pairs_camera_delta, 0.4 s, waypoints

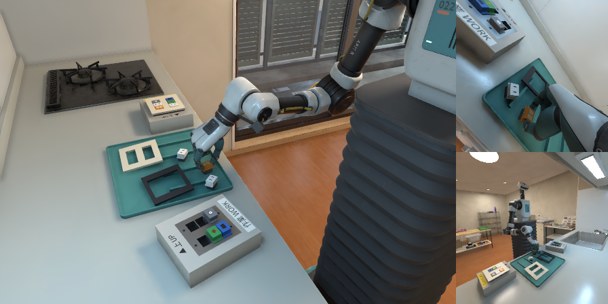R -61 32 971, -11 71 69, -82 33 -46, 12, tips 15 28 124, 15 66 125, 6 44 63, -10 41 57, -22 41 52. Base. Camera 616, 0 -82 -57

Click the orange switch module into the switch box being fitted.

position x=-1 y=-16 z=-15 rotation rx=+0.0 ry=-2.9 rz=-1.8 grip=-12 thumb thumb_x=+2 thumb_y=+20 thumb_z=-6 index index_x=+3 index_y=-20 index_z=-6 middle middle_x=+0 middle_y=+0 middle_z=+0 ring ring_x=-1 ring_y=+1 ring_z=-1 little little_x=+0 little_y=+0 little_z=+0 | base forward=+0 left=+0 turn_left=+0.0
